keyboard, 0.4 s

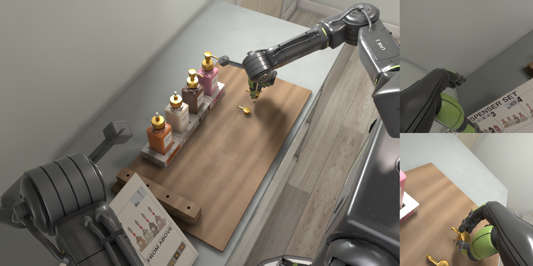R 176 859 863, 0 100 0, 38 0 93, 17, tips 15 28 124, 24 58 125, 7 63 125, -10 40 59, -21 40 54. L -216 509 244, 0 100 0, 86 0 -51, 96, tips 15 12 123, 21 -106 124, 4 -106 125, -13 -107 122, -28 -104 102. Base. Camera 920, -1 78 63, 100 1 0

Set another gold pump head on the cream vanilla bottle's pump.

R> a25 r30 s21 q23 x15 ring -1 1 -1 little 0 0 -1
